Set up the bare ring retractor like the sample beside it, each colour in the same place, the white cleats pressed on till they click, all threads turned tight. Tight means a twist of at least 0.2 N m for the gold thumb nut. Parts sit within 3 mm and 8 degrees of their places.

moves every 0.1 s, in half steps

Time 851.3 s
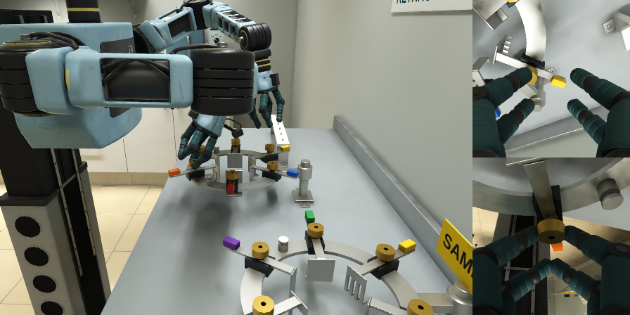C523 R469580432448583479533497406018t518483630i519518631m481505626r481495626e493523369 L521568469519598490550499587036t518526631i519474631m481474631r481526631e470496537

L513528439497398495500
L511528453497428495500
L506520473498460498500
L502510488
hold
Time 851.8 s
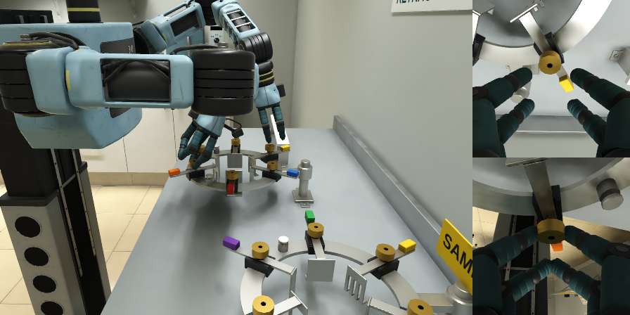C523 R469580432448583479533497406018t518483630i519517631m481505626r481495626e493523369 L524573460524597500500499600036t518526631i519474631m481474631r481526631e479493524

hold
hold
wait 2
L496498497500498500500
hold
hold
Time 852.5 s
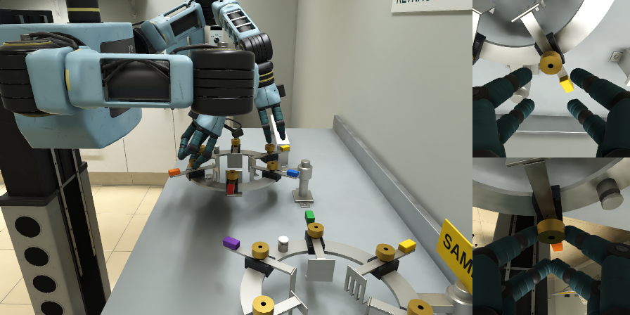C523 R469580432448583479533497406018t518483630i519517631m481505626r481495626e493523368 L524573460524597500499500600036t518526631i519474631m481474631r481526631e479493524

hold
L498508498
L501516496
L503526496
L504530499
L504528501
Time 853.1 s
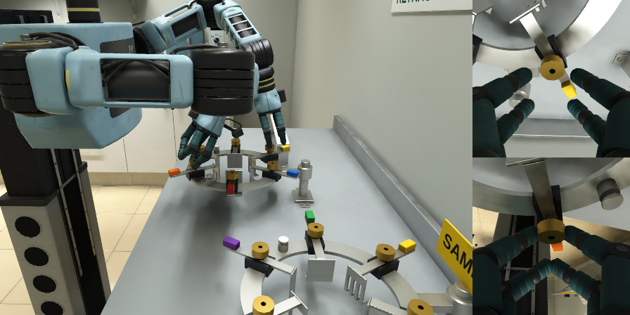C523 R469580432448583479533497406018t518483630i519517631m481505626r481495626e493523369 L525577459524597501499500600036t518526631i519474631m481474631r481526631e481494523

L502522498t500494500i500507500m500506500r500495500
L500516498t500495499i500506499m500505499r500495499
L500510498t500485495i500523492m500523492r500478493
Lt500495500i500506500m500505500r500496500
Lt500502501i500498501m500502501r500498501
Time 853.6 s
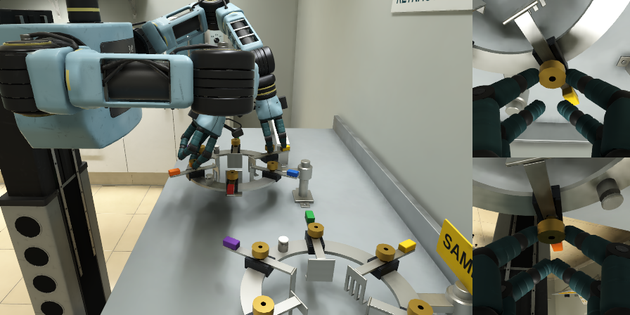C523 R469580432448583479533497406018t518483630i519518631m481505626r481495626e493523369 L525581459524597500499500600021t518520630i519482630m481488628r481512628e482496522

Lt500501501i500500501m500497503r500503503
Lt500486494i500522490m500518492r500481492
Lt500472486i500540475m500536476r500463476
Rt500515494i500473486m500485491r500515491 Lt500466479i500546463m500541465r500459465
Rt500505499i500490497m500495498r500505498 Lt500468481i500545465m500533472r500467472
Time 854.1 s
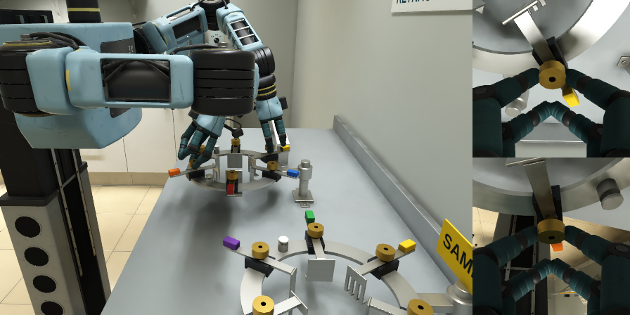C523 R469580432448583479533497406018t518483630i519518631m481505626r481495626e493523369 L526581459524597500499500600018t518518629i519483630m481495626r481505626e482496522

Rt500499500i500501500m500501500r500499500 Lt500467481i500546464m500533472r500467472
Rt500497500i500503500m500503500r500497500
Rt500495500i500504500m500505500r500495500
Rt500492500i500506499m500512502r500488502
Rt500495501i500505500m500514504r500486504
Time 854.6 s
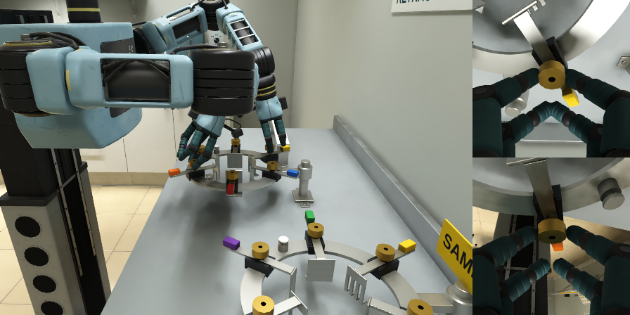C523 R469580433448583479533497406029t518477630i519523631m481511627r481489627e493523369 L525581459524597500499500600018t518518629i519483630m481495626r481505626e482496522

Ri500502500m500512503r500488503
Rm500508502r500492502
Rm500505501r500495501
R498498498503500496500
R495500495513500476500
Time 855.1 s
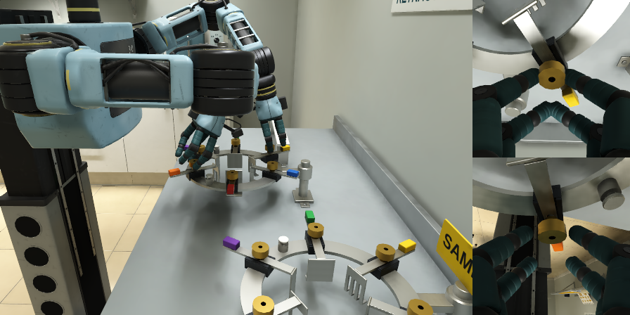C523 R469580433449583479533497406034t518475631i519525631m481524631r481476631e493523368 L526581459524597500499500600018t518518629i519483630m481495626r481505626e482496522

R491500493522492455500
R491498489524458459500
R498496488517418476500
R504496488510390489500
R508498489507380495500
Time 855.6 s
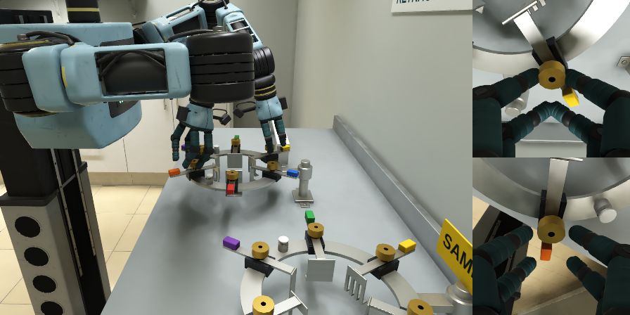C523 R470580431476595479567500426034t518475631i519525631m481524631r481476631e492518367 L525581459524597500499500600018t518518629i519484630m481495626r481505626e482496522

R508500489505378497500
R509500491505378497500e499482524
R511500495506376497500 Le501496496
R512500498506376499500
R512500500506376501500
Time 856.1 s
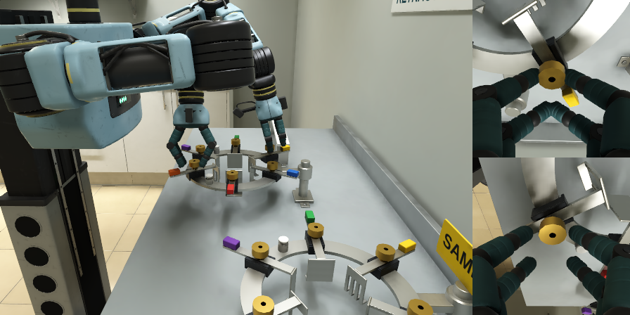C523 R473580429503596473600500510034t518475631i519525631m481524631r481476631e492514372 L525581459524597500499500600018t518518629i519484630m481495626r481505626e482496522

R512500502506378503500t500505500i500495500m500496500r500505500
R511502506504378503500i500490500r500509500
R509504507502384500500t500505500i500496500m500496500r500504500
R505504505500418500500t500505500i500501500m500496500r500504500 Lt500468482i500546463
R500502502500458500500t500505500m500496500r500503500
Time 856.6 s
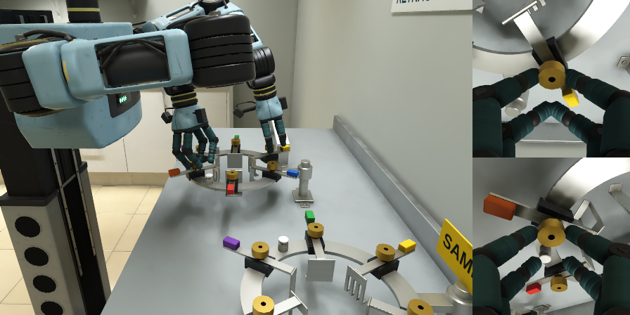C523 R476581431520597486557500582024t518480631i519521631m481520631r481482631e492513369 L525581459524597500499500600018t518518629i519484630m481495626r481505626e482496522

Rt500500499i500501500m500496500
Rt500502499i500498500m500499500r500501500
Rt500515494i500478492m500481492r500519492
Rt500528486i500460477m500464477r500536477
Rt500535478i500453464m500457465r500542465
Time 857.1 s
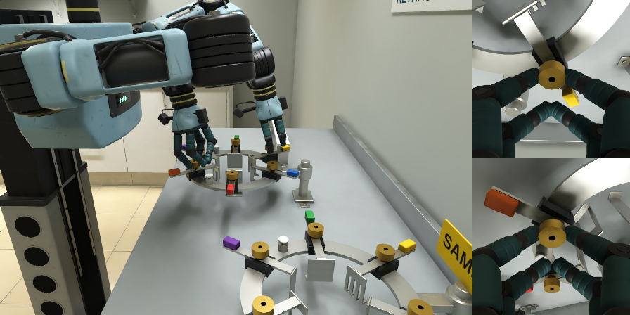C523 R476581431521597487552500585019t518484630i519519631m481506626r481495626e492513369 L525581459524597500499500600018t518518629i519484630m481495626r481505626e482496522

R496498497500522500500t500533480i500454466m500468474r500532473 L497498495500528500500
R493498493500562500500t500532481i500455467m500469475r500531475 L495498489500574500500
R489498490500598500500t500531482i500455468m500469476r500530476 L492498485500616500500
R485498490500618500500i500456468 L488498484500638500500e489528535
R485498492500622500500i500456469m500470477r500529477 L486498486500644500500e492530531
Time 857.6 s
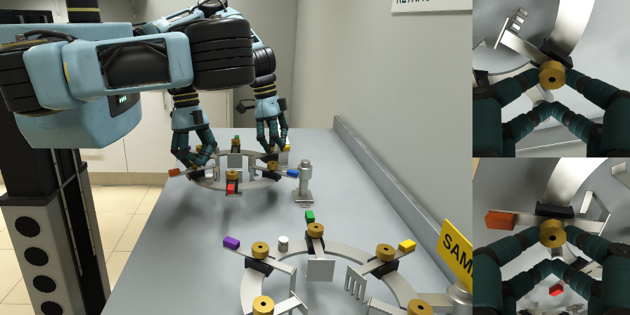C523 R475581430512597479586500551018t518484630i519518630m481505626r481496626e492514370 L525581457520597487553500585018t518518629i519484630m481495626r481505626e481499527

R483498494500624500500 L484498488500646498500e499534518
R482498496500624500500t500530483i500457470m500471478r500529478 L481498491500646498500e504536513
R482498499500624500500 L480498495500646498500e510534501
R484498502500624500500 L480498497500646500500
R483498504500624500500 L480498501500648500500
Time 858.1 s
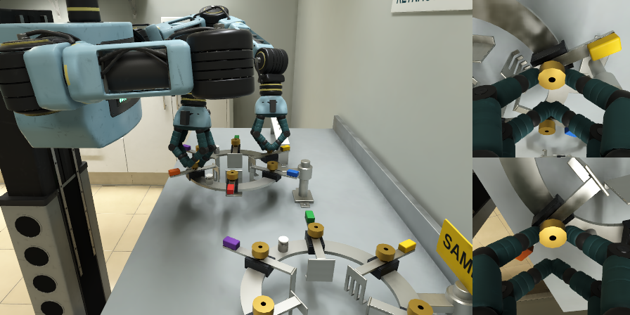C523 R471581430491597478592500461018t518484630i519519630m481505626r481496626e492517368 L521581455498597476600500491018t518518629i519484630m481495626r481505626e481506530

R485498506500624500500t500529484i500457471m500472479r500528478 L481498505500648498500
R487498506502624500500 L485498508500648498500
R489498509502624500500 L486498510500646498500e525512463
R490498511502624500500 L490498513500646500500e524506461
R492498511500624500500 L494498515500646500500e522502461
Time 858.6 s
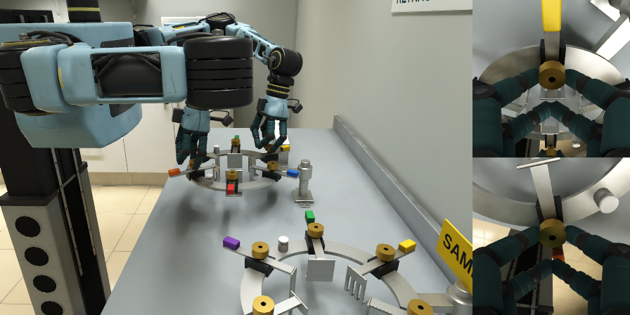C523 R469581433477597494523500403018t518484630i519518630m481505626r481496626e492519361 L517581458477597491536500407018t518518629i519484630m481495626r481505626e486511523

R496498512500624500500 L498498516500648498500
R499498510502624500500 L500498514500648498500
R501498510502624500500 L504498513500648498500
R503498508502624500500e490484470 L507498511502648498500
R505498507502624500500e491480479 L511498508500646498500
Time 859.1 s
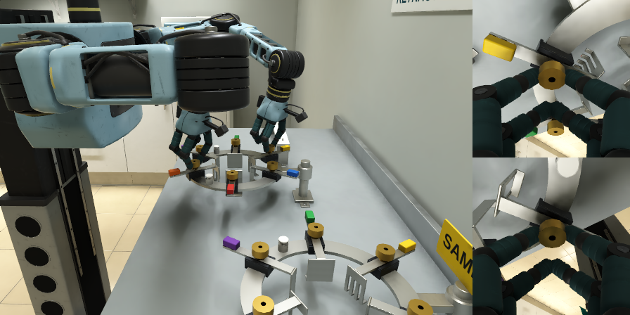C523 R470581436482597515435500424018t518484630i519518630m481505626r481496626e490517353 L518581462482597516433500426018t518518629i519484630m481495626r481505626e489511517

R505498505502624500500 L511498506500646500500
R508498503502626500500 L514498502500648500500
R508498501502624500500 L514498498502648498500i500546462e495492505
R508498499500624500500e501482510 L513498494500648498500e490486517
R508498497500624500500t500516493i500476489m500484491r500515491e503480521 L512498489500648498500t500483493i500528485m500519488r500481488
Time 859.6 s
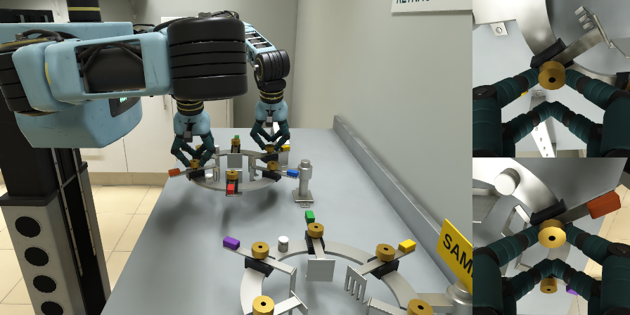C523 R473581437502597524400500508018t518484630i519518630m481505626r481496626e489513351 L523581463507597523404500527018t518518629i519484630m481495626r481505626e489509518

R509498495500624500500t501500500i500501500m500499500r500499500 L512498488500648500500t501500500i500501500m500499500r500499500
R505498495502602498500t500498500i500502500m500502500r500498500 L508498489502620500500t500502500i500498500m500498500r500502500
R503498496502562498500t500497500i500504500m500504500r500496500 L503498492502574500500t500504500i500496500m500496500r500504500
Rt500494500i500507500m500510502r500489502 Lt500505501i500495500m500490502r500511502
R498500498t500494500m500513503r500486503 Lt500507501i500495500m500487503r500513503
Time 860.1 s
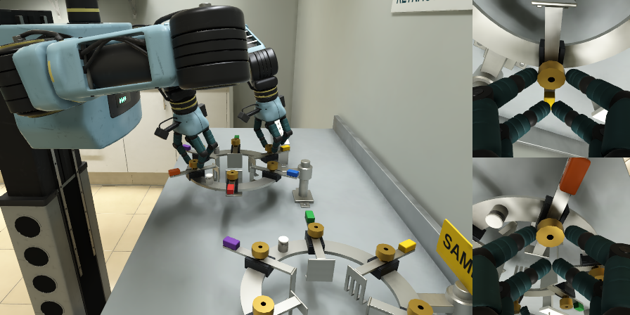C523 R475581437516597519425500566027t518478631i519522631m481510627r481491627e490511356 L525581461520597513449500586027t518522630i519479631m481490627r481510627e486509523

Rt500494500i500503500m500513503r500487503 Lt500503501m500487504r500513504
Rt500499500m500509502r500490502 Lm500490503r500510503
Rm500506502r500494502
Lm500496501r500504501
R498500500r500498501
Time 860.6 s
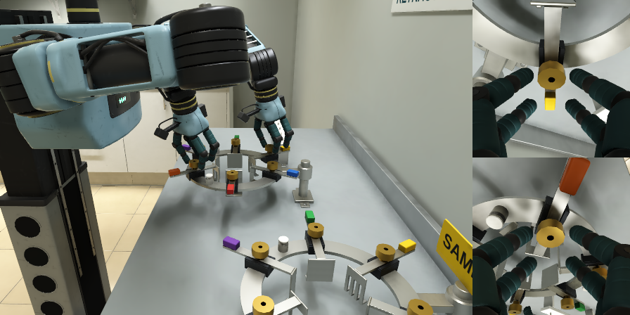C523 R475581437516597519425500566034t518475631i519525631m481524631r481476631e490511356 L525581461521597513450499586034t518525631i519475631m481476631r481524631e486509523

hold
Rm500501500
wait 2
R494496501498460500500 L494496503498452500500
R489494505498418500500 L489494507498404500500
R485494504500390500500 L485494508500370500500
R484496502500382500500 L483496508502360500500e517498466
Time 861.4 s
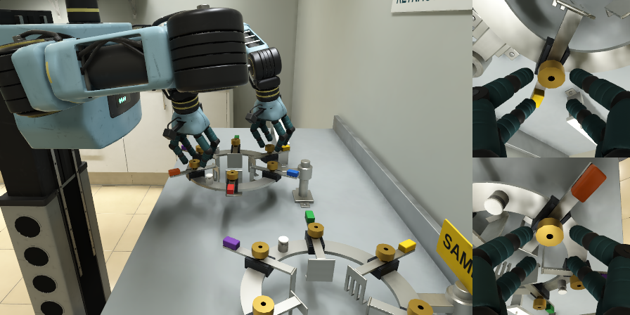C523 R474581437508597522406500534034t518475631i519525631m481525631r481476631e489512353 L523581463513597519417500556034t518525631i519475631m481475631r481524631e488509520

R484498500500380500500 L481498503502358500500
R484500500500378500500 L480498501500358498500
R484500498500378500500 L480498497500358498500
R485498494502378500500 L482498496500358500500
R485498490502378500500 L483498492500358500500e500504502
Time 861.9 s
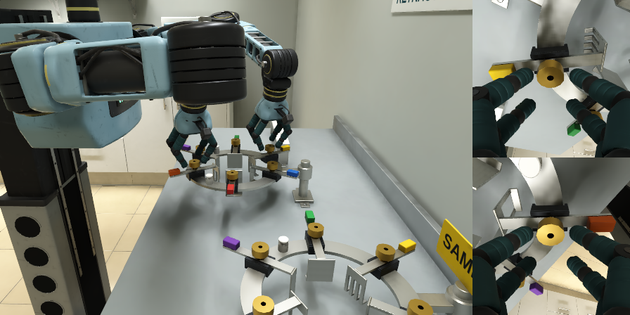C523 R470581437487597520416500446034t518475631i519525631m481525631r481476631e489515352 L519580463489597521411500453034t518525631i519475631m481475631r481525631e490510517

R488500488500378500500 L486500488500358500500
R489500488500378500500 L488498484500358500500
R492500487500378500500 L492498483500358500500
R494500485500378500500 L496498483500358500500
R496498485500378500500 L498500484500358500500e484496530
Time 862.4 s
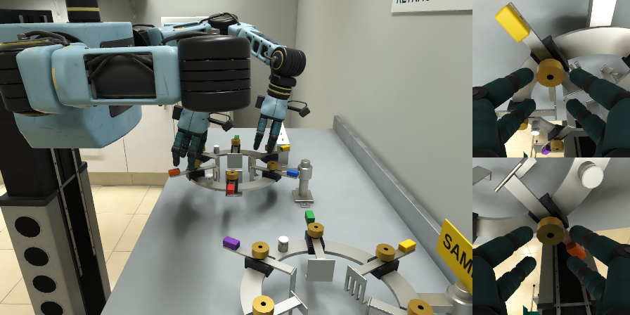C523 R469581434476597502492500400034t518475631i519525631m481525631r481476631e491518358 L517580459476597500499500400034t518525631i519475631m481475631r481525631e488511521

R500498484500380500500e507496539 L502500484500356500500e479488533
R502498484500380500500 L506498485498356500500
R506500485500380500500 L510498487498358500500
R508500489500378500500 L512498488498358500500
R509500491500378500500 L513498492500358500500
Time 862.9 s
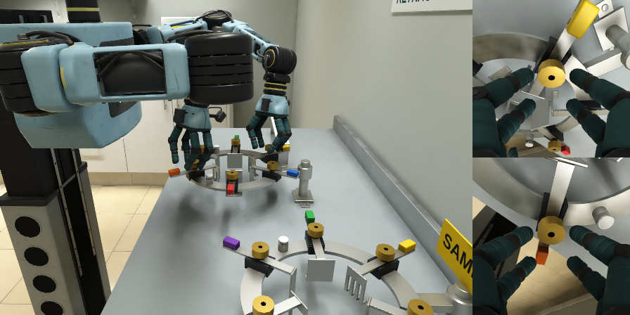C523 R470581430484597482574500433034t518475631i519525631m481525631r481476631e492518366 L519581456489597479588499452034t518525631i519475631m481475631r481525631e483509528

R511498491500378500500 L515498494500358502500e484472512
R513498494500380500500 L514498498498358502500
R513498496500380498500 L514498502498358500500
R512500500500380498500 L513498506500358500500
R512500502500378500500t500505500i500495500m500495500r500505500 L511498508500356500500t500495500i500505500m500505500r500495500
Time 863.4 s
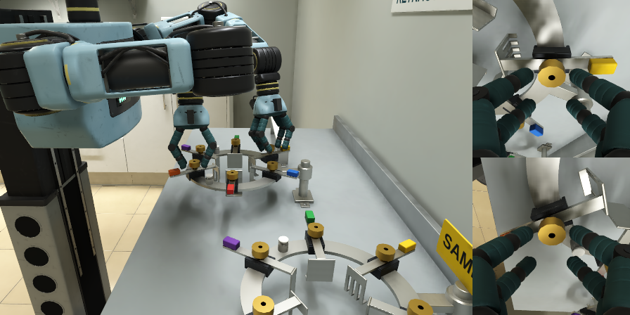C523 R473581429505597476598500519034t518475631i519525631m481525631r481476631e492516370 L523581456513597480584500555034t518525631i519475631m481475631r481525631e480502530

R512502504500378500500t500510500i500490500 L509500511500356500500t500490500i500510500e509464465
R509504505500386500500m500495500r500505500 L506504513500364500500t500493500m500505500r500495500e511466463
R505504505500420500500t500504500i500496500m500495500r500505500 L503502508500406500500t500498500i500504500m500505500r500495500
Rt500498500i500501500m500495500r500505500 L499502504500450500500t500502500i500499500m500505500r500495500
Rt500506498i500489497m500491497r500509497 Lt500492498i500510497m500509497r500490497
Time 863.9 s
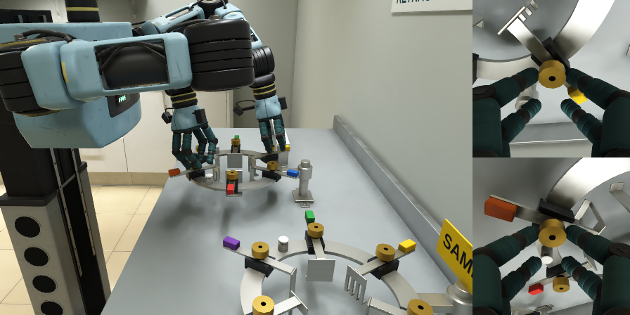C523 R476581431519597485562500579024t518481631i519521632m481518631r481482631e492514369 L525581459524597497515500599024t518521631i519481631m481482631r481518631e482496523

R500502500500498500500t500521491i500469485m500473486r500527486 Lt500477490i500530485m500528485r500472485
R498500498t500533482i500454469m500460471r500540471 Lt500466481i500545468m500541470r500459469
R498500498500506500500t500535478i500452463m500463469r500537469 L498498498500508500500t501465478i500548462m500537469r500464468
R495500493500542500500t500535479m500467473r500532473 L495498491500550500500t501466480m500532473r500468473
R493498491500582500500 L494498485500596500500i500548462m500532473r500468473
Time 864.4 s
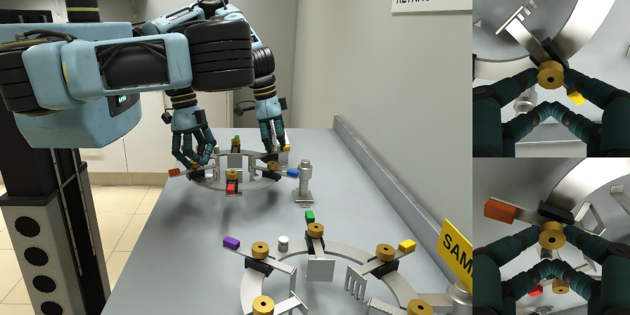C523 R475582431518597484566500575018t518484629i519518631m481505626r481496626e492515370 L525581459523597495521500598018t519517630i519482631m481495626r481504626e482497524

R489498488500612500500t500533480i500452462r500532473 L488498482500628500500
R488498488500624498500 L486498484500640498500t499467480e492530529
R485500490500626500500e501508496 L482498487500644498500e497532520
R483498492498626500500 L479498489500646498500e502532512
R483498494498626500500t500532481i500453464m500469474r500531474 L479498493500646500500
